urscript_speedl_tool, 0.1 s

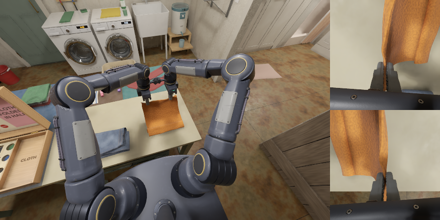R 35 597 504, 3 99 -10, -28 10 95, 5. L -111 596 462, 3 99 -10, 28 -10 -96, 5. Base. Head -16 56. Camera 1556, 0 83 56, 100 0 0

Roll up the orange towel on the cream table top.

speedl(in_tool([0.005, -0.107, -0.070, -0.19, 0.00, 0.00]), a=5) # right
rq_move(243) # right
speedl(in_tool([-0.002, 0.109, -0.069, 0.16, 0.00, 0.00]), a=5) # left
rq_move(244) # left
set_base([0.000, 0.000, 0.00])
set_head([0.00, 0.00])
